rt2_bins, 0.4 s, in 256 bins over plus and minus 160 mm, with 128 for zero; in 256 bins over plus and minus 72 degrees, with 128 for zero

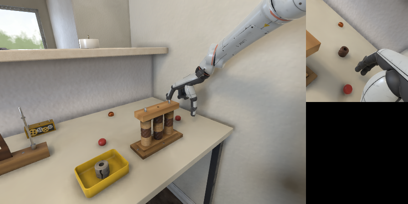R 606 -261 66, 0 0 -100, 99 14 0, 114, tips 21 2 177, 33 136 179, 9 137 178, -14 57 93, -31 55 84. Base. Camera 186 276 360, 72 -60 -36, -65 -76 -1

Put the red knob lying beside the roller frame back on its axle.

0 129 129 126 128 128 128 102 128 139 128 128 117 128 128 115 128 128 128 128 128 128 128 128 128 128
